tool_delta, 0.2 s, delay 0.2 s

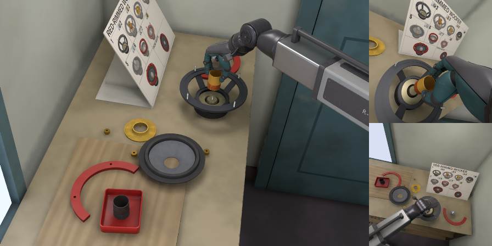R 155 917 1171, 1 100 0, -68 1 73, 35, tips 15 19 122, 24 70 123, 6 69 123, -8 29 65, -17 31 57. Base. Camera 1059, 5 70 72, 100 -7 0

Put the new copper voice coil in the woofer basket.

R500500525500500501485t500508499i500497500m500494498r499501499l501500501 B500500500
